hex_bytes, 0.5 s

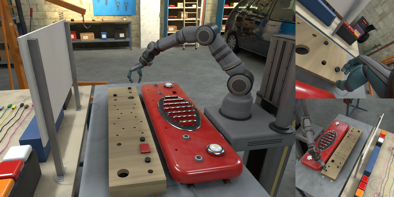R -73 422 1193, 0 100 0, -99 0 15, 27, tips 13 20 104, 18 59 105, 3 59 105. Base. Camera 1374, 0 41 91, 100 0 0

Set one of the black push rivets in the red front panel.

8438DA8A87F97FB81CA9D800800800800800800800800800800800800
